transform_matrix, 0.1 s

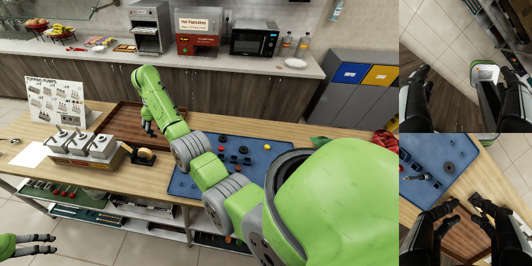R 663 -212 261, 0 1 -100, -2 100 1, 21, tips 19 -18 147, 18 19 147, -18 18 147, -18 -18 147. L 469 318 189, 0 0 -100, 0 -100 0, 126, tips 18 74 147, 18 -74 147, -18 -74 147, -18 74 147. Base. Head -35 45. Camera 101 -47 805, 58 -41 -71, -57 -82 0
right matrix: -1.000 -0.019 0.003 0.663 -0.019 1.000 0.014 -0.212 -0.003 0.014 -1.000 0.261; gripper: 0.021; thumb: 0.019 -0.018 0.147; index: 0.018 0.019 0.147; middle: -0.018 0.018 0.147; ring: -0.018 -0.018 0.147
left matrix: 1.000 -0.001 0.000 0.469 -0.001 -1.000 0.003 0.318 0.000 -0.003 -1.000 0.189; gripper: 0.126; thumb: 0.018 0.074 0.147; index: 0.018 -0.074 0.147; middle: -0.018 -0.074 0.147; ring: -0.018 0.074 0.147
base: 0.000 0.000 0.000
head: -0.611 0.785

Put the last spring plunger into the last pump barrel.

right matrix: -1.000 0.011 0.002 0.659 0.011 1.000 0.014 -0.231 -0.002 0.014 -1.000 0.261; gripper: 0.024; thumb: 0.019 -0.020 0.147; index: 0.018 0.020 0.147; middle: -0.018 0.020 0.147; ring: -0.018 -0.020 0.147
left matrix: 1.000 -0.001 -0.002 0.470 -0.001 -1.000 0.001 0.319 -0.002 -0.001 -1.000 0.189
